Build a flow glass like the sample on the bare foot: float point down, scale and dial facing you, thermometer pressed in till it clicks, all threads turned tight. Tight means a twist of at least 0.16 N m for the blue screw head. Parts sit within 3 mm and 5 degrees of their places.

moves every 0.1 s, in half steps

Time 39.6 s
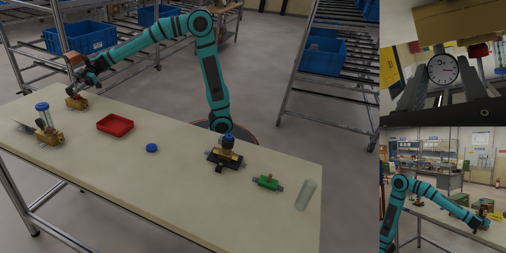C534 R366633509458533415590501456038

hold
R502508500
R502502500
R502498500
R502494500
hold
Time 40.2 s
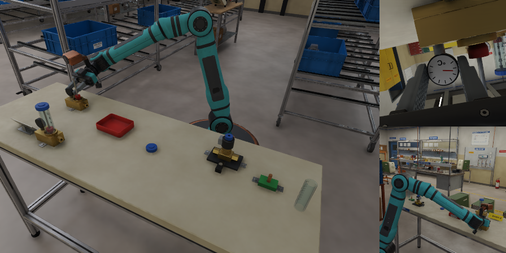C534 R366633509458534416590501456038

R502494501
hold
hold
R502494501498500500510
R502494501498500500508
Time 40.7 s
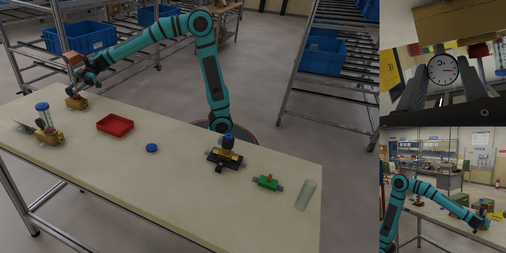C534 R366633508459535416590501456041

hold
hold
hold
hold
R506496509
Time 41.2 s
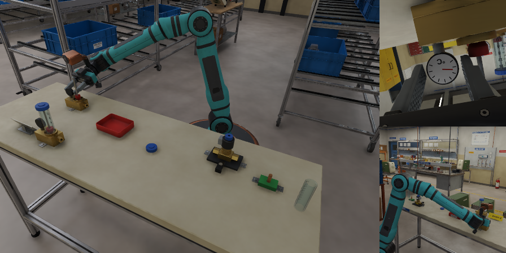C534 R366633508458534416590501456046

R511490518502500500500
R519476528511500495500
R525460533524498488512
R530434528542498479500
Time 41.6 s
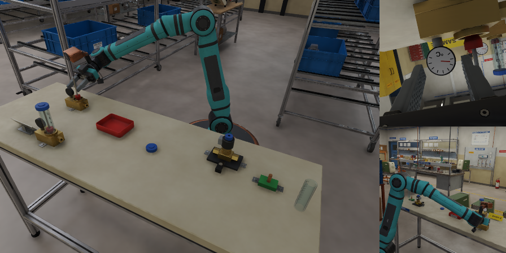C534 R369630512460541418590500457057

R532414519559498471500
R529398509572498466500
R526392504580500464500
R525388500583500463500
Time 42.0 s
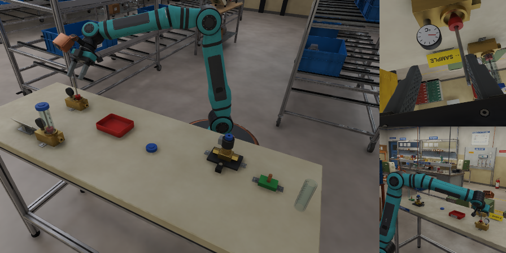C534 R373615513472574439591500459058

R533386492585500460500
R549384482585500460500
R575400463574498467500
R603422441558494475500
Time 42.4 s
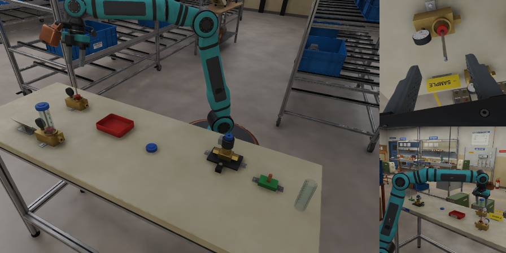C534 R381599509490597477591500459058

R633452420535490485500
R653472404518488491500
R664488395507486496500
R668496390503486497500
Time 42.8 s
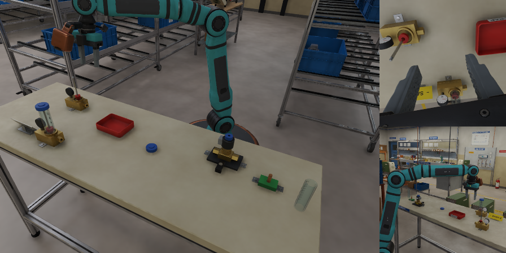C534 R400594497495599488593501464058

R670498388501486498500
R670500388501486498500
R670500390500486498500
R672500389500486498500
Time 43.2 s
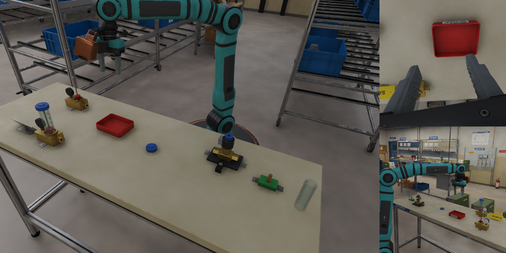C534 R429594477496599490596501471058

R672498389500486498500
R672498387500484498500
R672498387501484498500
R672500387501484496500
